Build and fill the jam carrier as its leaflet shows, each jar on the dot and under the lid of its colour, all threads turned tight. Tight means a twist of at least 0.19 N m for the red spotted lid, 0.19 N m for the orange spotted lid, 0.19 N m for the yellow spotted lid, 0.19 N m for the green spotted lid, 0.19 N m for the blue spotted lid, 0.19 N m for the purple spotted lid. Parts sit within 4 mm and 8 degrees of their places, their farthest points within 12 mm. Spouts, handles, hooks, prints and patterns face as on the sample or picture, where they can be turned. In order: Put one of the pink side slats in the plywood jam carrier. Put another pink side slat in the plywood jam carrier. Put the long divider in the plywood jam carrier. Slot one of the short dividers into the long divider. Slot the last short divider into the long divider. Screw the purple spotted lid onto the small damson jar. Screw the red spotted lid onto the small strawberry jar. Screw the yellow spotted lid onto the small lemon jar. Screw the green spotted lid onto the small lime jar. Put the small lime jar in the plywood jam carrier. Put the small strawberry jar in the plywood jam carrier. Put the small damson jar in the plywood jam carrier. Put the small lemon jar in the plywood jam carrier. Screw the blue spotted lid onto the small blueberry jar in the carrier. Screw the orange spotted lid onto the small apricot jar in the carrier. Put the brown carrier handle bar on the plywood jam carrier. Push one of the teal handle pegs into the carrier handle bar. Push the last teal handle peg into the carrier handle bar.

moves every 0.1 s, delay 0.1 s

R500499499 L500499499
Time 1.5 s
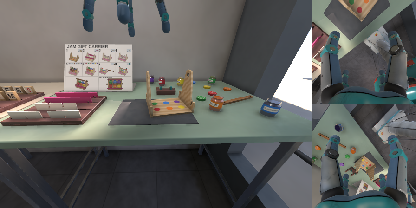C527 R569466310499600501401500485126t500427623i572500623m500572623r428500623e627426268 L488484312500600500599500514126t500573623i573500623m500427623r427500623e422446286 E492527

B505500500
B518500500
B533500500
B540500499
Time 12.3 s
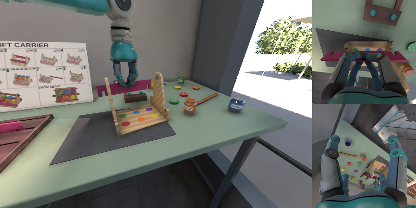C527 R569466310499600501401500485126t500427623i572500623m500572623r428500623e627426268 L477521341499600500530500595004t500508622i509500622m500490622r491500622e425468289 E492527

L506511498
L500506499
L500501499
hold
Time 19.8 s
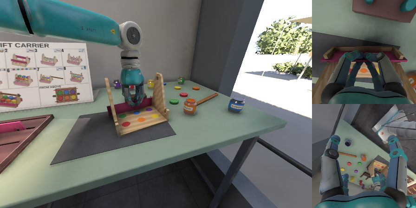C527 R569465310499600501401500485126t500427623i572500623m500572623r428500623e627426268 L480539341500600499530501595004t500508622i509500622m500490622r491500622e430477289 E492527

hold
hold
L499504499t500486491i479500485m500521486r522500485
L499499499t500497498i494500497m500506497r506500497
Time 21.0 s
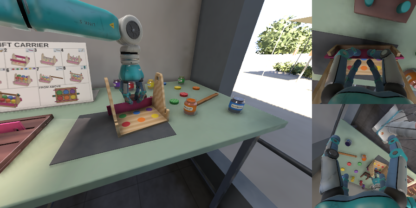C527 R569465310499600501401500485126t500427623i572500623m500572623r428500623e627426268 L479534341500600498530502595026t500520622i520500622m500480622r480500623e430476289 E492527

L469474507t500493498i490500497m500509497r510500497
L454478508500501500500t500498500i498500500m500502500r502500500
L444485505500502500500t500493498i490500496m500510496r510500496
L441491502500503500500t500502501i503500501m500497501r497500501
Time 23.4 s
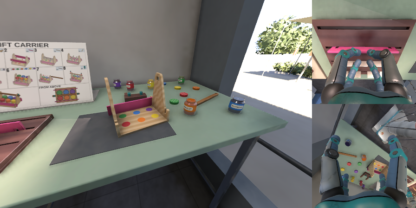C527 R569466310499600501401500485126t500427623i572500623m500572623r428500623e627426268 L385532301500600500545500589024t500518623i518500623m500481623r482500623e359463235 E492527

L500500500
L499502500
L499506500500501499500
L499509500
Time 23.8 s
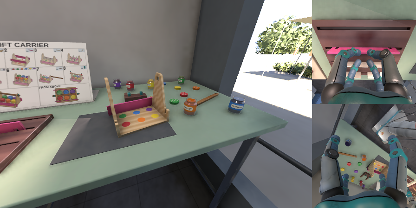C527 R569466310499600501401500485126t500427623i572500623m500572623r428500623e627426268 L384533302500600500545500589024t500518623i518500623m500481623r482500623e359464235 E492527

L499511500
L499511500t500496500i497500500m500504500r503500500
L500508500i496500500m500505500r504500500e501501504
L500505499t500496500i496500500m500505500r504500500
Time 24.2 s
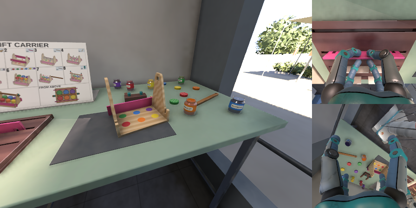C527 R569466310499600501401500485126t500427623i572500623m500572623r428500623e627426268 L384538302501600500546500589020t500517623i517500623m500483623r483500623e359466236 E492527

Lt500496500i496500500m500505500r504500500
L500500499t500496500i496500500m500505500r504500500
Lt500496500i495500500m500506500r505500500
Lt500501500i495500500m500502499r505500500
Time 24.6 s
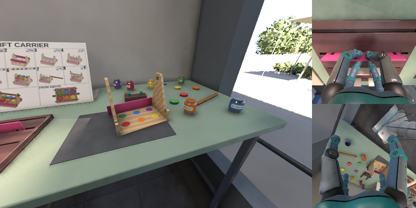C527 R569466310499600501401500485126t500427623i572500623m500572623r428500623e627426268 L384539302501600500546500589011t500512623i513500623m500488624r487500623e359466237 E492527

Lt500499499i498500499m500503498r501500499
Lt500490495i486500492m500516491r513500492
Lt500481488i475500482m500527481r525500482
L500498499t500477484i469500474m500533473r530500475
L500492499i470500476m500531475r529500477
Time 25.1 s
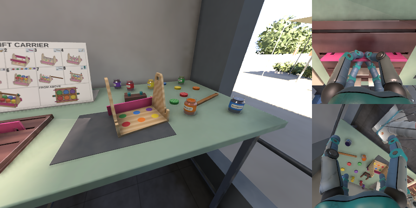C527 R569466310499600501401500485126t500427623i572500623m500572623r428500623e627426268 L384539302501600500546500589005t500510622i510500622m500491623r490500622e359466237 E492527

L501486499t500480486
L505480497
L511476493
L524475487500499500500
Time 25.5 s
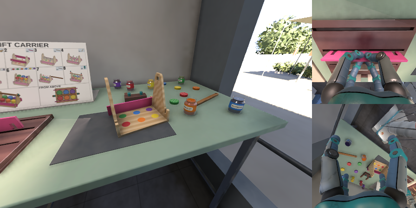C527 R569466310499600501401500485126t500427623i572500623m500572623r428500623e627426268 L385534301501600500546500589004t500509622i510500622m500491623r491500622e359464236 E492527

L537476482
L547478482500498500500
L553480483500498500500
L556482486500498500500
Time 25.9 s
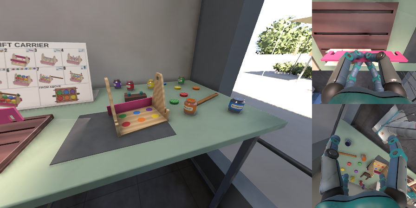C527 R569466310499600501401500485126t500427623i572500623m500572623r428500623e627426268 L400524295500600500544500590004t500509622i510500622m500491623r491500622e359460236 E492527

L557483489500497500500e513500531
L557484494500497500500e520498539
L558485497499497499500e526500544
L559486501499497499500
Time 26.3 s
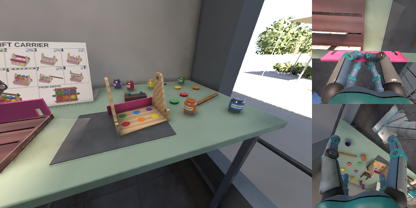C527 R569465310500600501401500485126t500427623i572500623m500572623r428500623e627426268 L428516290500600500541500591004t500509622i510500622m500491623r491500622e368459254 E492527

L558487506500497500500
L558490510500497500500
L558491514500497499500
L556493518501497499500
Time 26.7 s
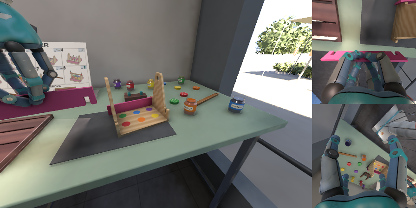C527 R569465310500600501401500485126t500427623i572500623m500572623r428500623e627426268 L450512293500600500537500593004t500509622i510500622m500491623r491500622e382460270 E492527

L554495522501497500500
L553499527500497500500
L550504529
L544512530501498500500i470500475
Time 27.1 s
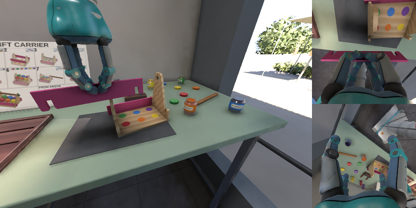C527 R569465310500600501401500485126t500427623i572500623m500572623r428500623e627426268 L477511304500600499533501595004t500509622i510500622m500491623r491500622e410461286 E492527

L538518529
L526523521501499499500
L514525513
L505520505
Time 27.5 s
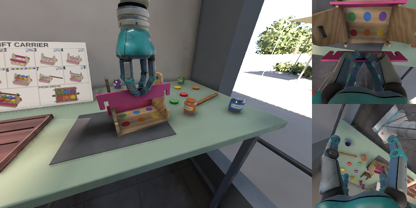C527 R569465310499600501401500485126t500427623i572500623m500572623r428500623e627426268 L491518315500600500531500595004t500509622i510500622m500491623r491500622e423465289 E492527

L501512501
L500505499
hold
hold
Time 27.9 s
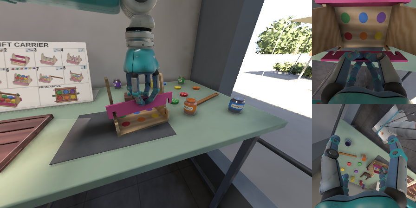C527 R569465310499600501401500485126t500427623i572500623m500572623r428500623e627426268 L492525316501600500531500595004t500509622i510500622m500491623r491500622e425469289 E492527

hold
hold
L500500500499500501500
L500502501
L500506501499500501500
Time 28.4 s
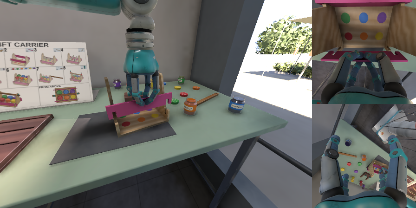C527 R569465310499600501401500485126t500427623i572500623m500572623r428500623e627426268 L492526317500600499531501595004t500509622i510500622m500491623r491500622e425469289 E492527

L499509500498500501500
L500512500
L500513500
L500514499
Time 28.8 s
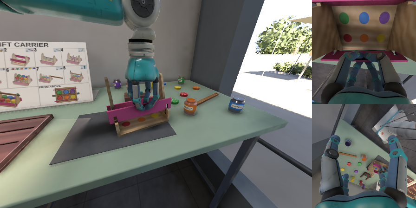C527 R569465310499600501401500485126t500427623i572500623m500572623r428500623e627426268 L492530317499600497531503595004t500509622i510500622m500491623r491500622e426471289 E492527

L500515499
L500515499
L500514499
L499512498
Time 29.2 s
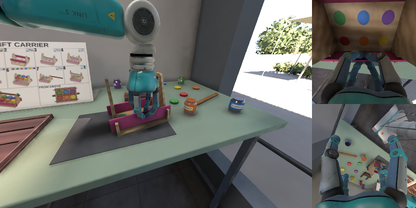C527 R569465310499600501401500485126t500427623i572500623m500572623r428500623e627426268 L492537317499600497531503595004t500509622i510500622m500491623r491500622e427475289 E492527

L498510498
L498510498
L498511498
L498511498
hold
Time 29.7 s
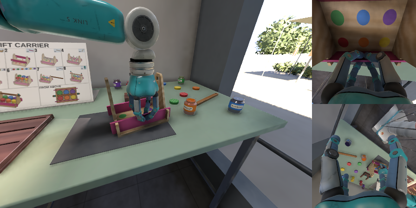C527 R569465310499600501401500485126t500427623i572500623m500572623r428500623e627426268 L492539317500600498531502595004t500509621i509500622m500491622r491500621e426476289 E492527

hold
hold
hold
hold
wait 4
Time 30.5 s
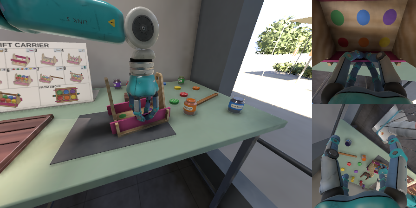C527 R569465310499600501401500485126t500427623i572500623m500572623r428500623e627426268 L492539317500600498531502595004t500509621i509500622m500491622r491500621e426476289 E492527

hold
hold
hold
hold
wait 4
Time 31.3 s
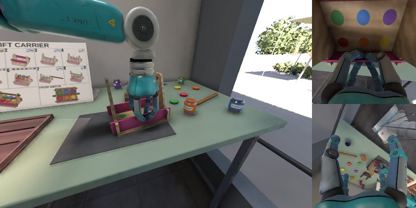C527 R569465310499600501401500485126t500427623i572500623m500572623r428500623e627426268 L492539317500600498531502595004t500509621i509500622m500491622r491500621e426476289 E492527

hold
hold
hold
hold
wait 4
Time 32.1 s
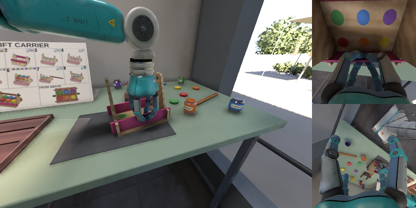C527 R569465310499600501401500485126t500427623i572500623m500572623r428500623e627426268 L492539317500600498531502595004t500509621i509500622m500491622r491500621e426476289 E492527

hold
hold
hold
hold
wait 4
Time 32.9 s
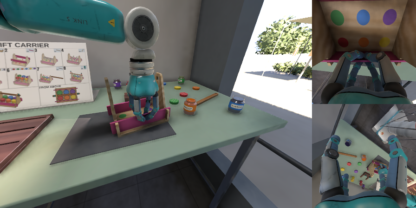C527 R569465310499600501401500485126t500427623i572500623m500572623r428500623e627426268 L492539317500600498531502595004t500509621i509500622m500491622r491500621e426476289 E492527

hold
hold
hold
hold
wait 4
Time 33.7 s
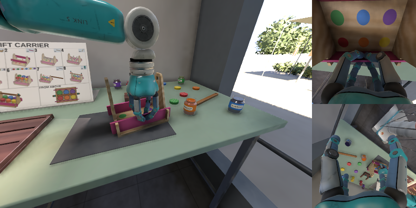C527 R569465310499600501401500485126t500427623i572500623m500572623r428500623e627426268 L492539317500600498531502595004t500509621i509500622m500491622r491500621e426476289 E492527

hold
hold
hold
hold
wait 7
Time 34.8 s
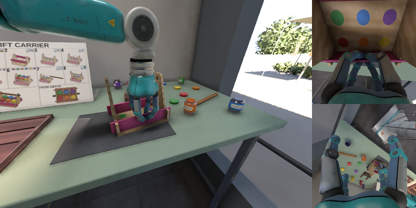C527 R569465310499600501401500485126t500427623i572500623m500572623r428500623e627426268 L492539317500600498531502595004t500509621i509500622m500491622r491500621e426476289 E492527

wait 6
Li472500478m500530476r528500479
L499505499t500490494i485500491m500516490r515500491
L500500500t500501500i500500501m500500501r500500501
L500499500t500502500i502500500m500498500r498500500
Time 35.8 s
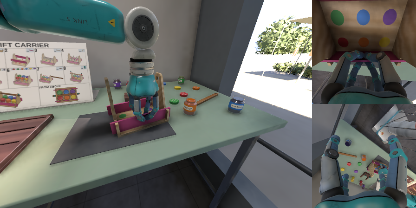C527 R569465310499600501401500485126t500427623i572500623m500572623r428500623e627426268 L492539317499600498531502595005t500509621i509500622m500491623r491500622e427476289 E492527

Lt500502500i503500500m500497500r497500500
Lt500503499i503500499m500497499r497500499
L500499499t500508500i508500500m500491500r492500500
L500493499t500510501i510500501m500490500r490500501
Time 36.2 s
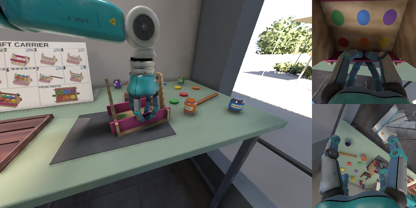C527 R569465310499600501401500485126t500427623i572500623m500572623r428500623e627426268 L492539317499600497531503595011t500512622i512500622m500488623r488500622e427476289 E492527

L500484499t500506501i507500501r493500501
L499471498t500502501i503500501m500497500r497500501
L496460495t500497501i496500501m500504501r503500501
L489453486i496500500m500504500
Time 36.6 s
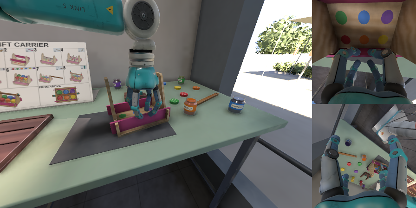C527 R569465310499600501401500485126t500427623i572500623m500572623r428500623e627426268 L492532317499600497531503595028t500521623i521500623m500479623r479500623e426472289 E492527

L480452476500501500500t500499500i498500499m500501500r501500500
L470460468500502500500t500493497i490500496m500509496r510500496
L462470464500502500500t500499500i499500500m500501500r502500500
L456481464500502500500t500494497i492500496m500509496r509500496
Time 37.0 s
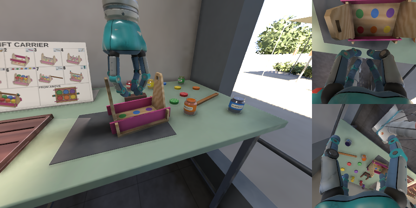C527 R569465310499600500401499485126t500427623i572500623m500572623r428500623e627426268 L483513307499600498532502595020t500517622i516500622m500483622r484500623e414462287 E492527

L451488465499503500500t500490495i485500492m500515492r515500492
L448495468499503500500t500502502i504500502m500497502r497500502
L446499471500502500500t500506503r492500504
L445503475500502500500i509500504m500492504r491500504
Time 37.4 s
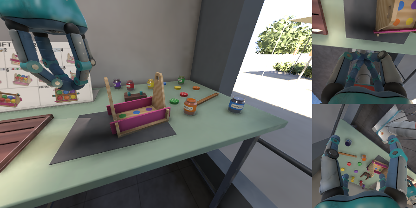C527 R569465310499600500401499485126t500427623i572500623m500572623r428500623e627426268 L462508292499600498536502593005t500510620i508500619m500491619r492500619e392458277 E492527

L443506479500503500500
L441509484500503500500e454498447
L442510489500503501500e460496445
L441512494500503501500e469494445
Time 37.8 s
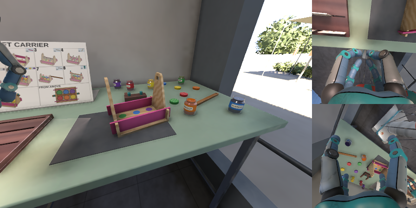C527 R569465310499600500401499485126t500427623i572500623m500572623r428500623e627426268 L437511283500600499539501592019t500517623i516500623m500484623r484500623e370458257 E492527

L440513497e475494445
L441514502500502500500
L442515506500503500500
L446515509
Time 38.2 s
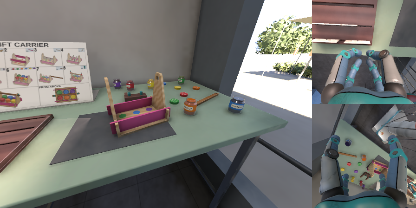C527 R569465310499600501401500485126t500427623i572500623m500572623r428500623e627426268 L411517282500600499542501591019t500517623i516500623m500484623r484500623e359456233 E492527

L451515511501502500500
L461514511
L473513509500501501500
L486511506
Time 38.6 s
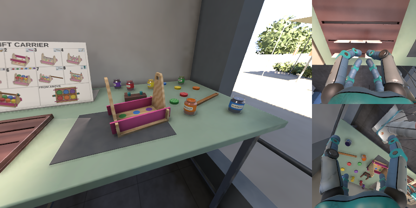C527 R569465310499600501401500485126t500427623i572500623m500572623r428500623e627426268 L390524287500600500545500589019t500517623i516500623m500484623r484500623e357456224 E492527

L496510502
hold
hold
hold
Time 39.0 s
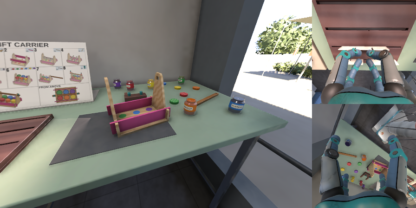C527 R569465310499600501401500485126t500427623i572500623m500572623r428500623e627426268 L387528288499600500545501589019t500517623i516500623m500484623r484500623e357458225 E492527

L500501500
L500504499
L500508499
L500511499
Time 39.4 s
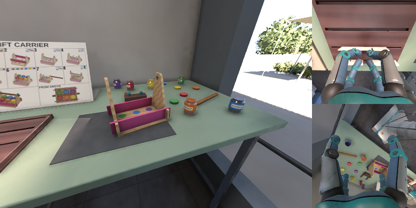C527 R569465310499600501401500485126t500427623i572500623m500572623r428500623e627426268 L387529289499600500545500589019t500517623i516500623m500484623r484500623e357458225 E492527

L500513499
L500514499501501499500
L499514499
L499512500t500497500i496500500m500504500r504500500
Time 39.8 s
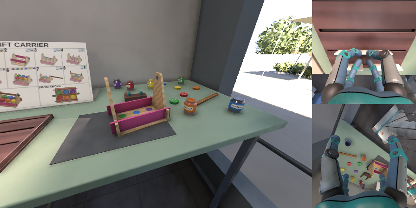C527 R569465310499600501401500485126t500427623i572500623m500572623r428500623e627426268 L386535288500600500546500589019t500517623i516500623m500484623r484500623e357460226 E492527

L500509500t500496500i495500500m500505500r505500500
L501505499t500496500i495500500m500505500r505500500
Lt500496500i495500500m500505500r505500500
L500499499t500496500i495500500m500505500r505500500
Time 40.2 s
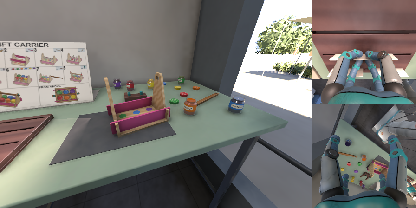C527 R569465310499600501401500485126t500427623i572500623m500572623r428500623e627426268 L386539288500600500546500589012t500513623i513500623m500487623r488500623e356462226 E492527

Lt500496501i495500500m500506500r506500500
Lt500496500i499500499m500501499r501500499
Lt500496497i492500495m500508495r508500495
Lt500491494i485500491m500515490r515500490
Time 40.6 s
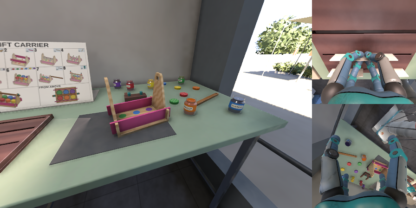C527 R569465310499600501401500485126t500427623i572500623m500572623r428500623e627426268 L386539288500600501546499589006t500509624i510500624m500490624r490500624e356462226 E492527

L500499500t500488491i480500487m500521486r521500486
L500498500t500489493i481500488m500519488r519500488
L500492500
L501486501i482500489
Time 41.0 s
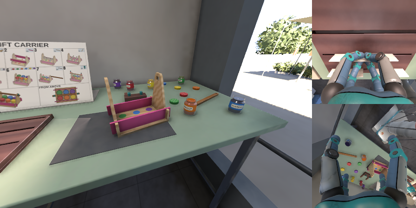C527 R569465310499600501401500485126t500427623i572500623m500572623r428500623e627426268 L386540288500600500546500589002t500508622i508500622m500492622r492500622e356463226 E492527

L503481506
L507478512
L515475523500501500500e506499523
L523473532e510500534
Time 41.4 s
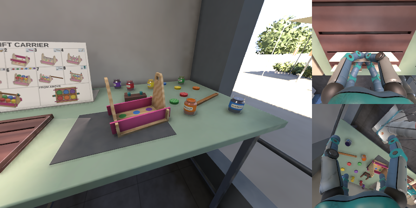C527 R569465310499600501401500485126t500427623i572500623m500572623r428500623e627426268 L388532291500600501546499589002t500508622i508500622m500492622r492500622e357461228 E492527

L530471538500502500500
L534471538500503500500
L538469537500503500500
L541470534500504500500
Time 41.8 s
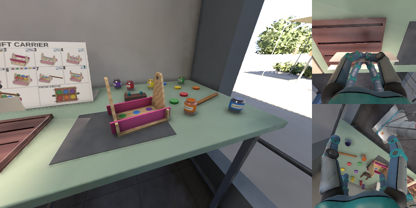C527 R569465310499600501401500485126t500427623i572500623m500572623r428500623e627426268 L400520307500600500549499587002t500508622i508500622m500492622r492500622e363461244 E492527

L544470532500504501500
L546472529500504501500
L548473526501504500500
L550475523501503500500
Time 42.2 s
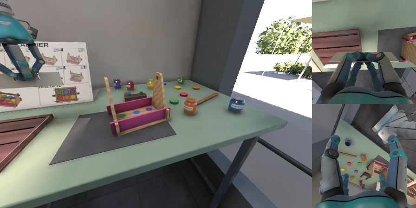C527 R569465310499600501401500485126t500427623i572500623m500572623r428500623e627426268 L419508321500600500554501584002t500508622i508500622m500492622r492500622e375460263 E492527

L553477519500504500500
L555479515500504500500
L556483511501504500500
L558488508501504500500
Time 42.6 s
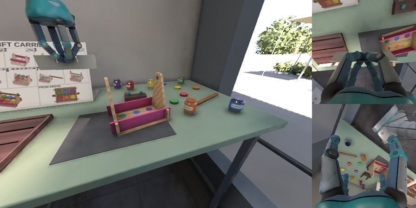C527 R569465310500600501401500485126t500427623i572500623m500572623r428500623e627426268 L442498330500600500559501581002t500508622i508500622m500492622r492500622e393456277 E492527

L559495503500504500500
L560504499500504500500
L555517495501503499500
L547529492501503499500
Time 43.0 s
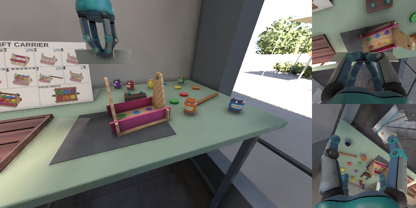C527 R569465310500600501401500485126t500427623i572500623m500572623r428500623e627426268 L468496332499600500564501577002t500508622i508500622m500492622r492500622e413455286 E492527

L535540491500503500500
L524546493500503500500
L513542495
L506534497
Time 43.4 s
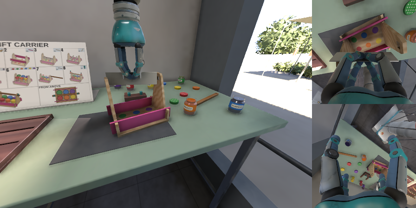C527 R569465310499600501401500485126t500427623i572500623m500572623r428500623e627426268 L484513329499600500567501574002t500508622i508500622m500492622r492500622e424463289 E492527

L502523498
L500513499
L500506499
hold
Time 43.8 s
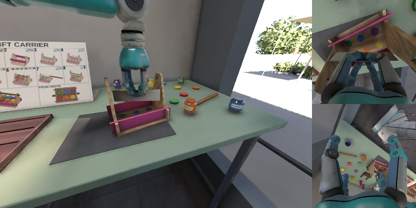C527 R569465310499600501401500485126t500427623i572500623m500572623r428500623e627426268 L485525329499600500567500574002t500508622i508500622m500492622r492500622e425469289 E492527

hold
hold
hold
L499501499500498500500
L500504499500496500500
